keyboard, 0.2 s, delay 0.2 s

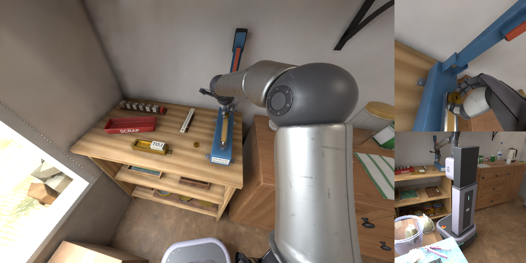R 139 385 488, 0 100 -1, 74 1 68, 21, tips 13 22 104, 20 56 105, 5 54 105, -8 34 51. Base. Head -7 46. Camera 1283, 0 72 70, 100 0 0

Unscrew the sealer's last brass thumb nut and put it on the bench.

> a1 k1 q23 x15 ring 0 0 -2
